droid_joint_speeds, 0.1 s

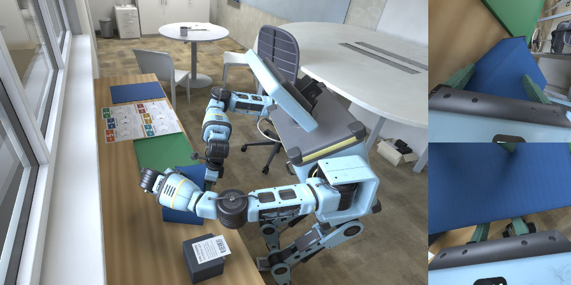R joints 128 9 -99 100 88 -83 101, 461 25 91, 15 -2 -99, -17 -99 0, 44. L joints 111 9 -83 45 123 -83 -21, 599 -5 79, -33 -61 -72, -68 -39 63, 104. Torso joints 368. Base. Camera 527 814 899, -8 -80 -59, -100 7 5

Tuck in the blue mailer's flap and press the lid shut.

[0.00, 0.00, 0.00, 0.00, 0.00, 0.00, 0.00, 0.60, 0.00, 0.00, 0.00, 0.00, 0.00, 0.00, 0.00, 0.06, 0.000, 0.000, 0.000, 0.00]
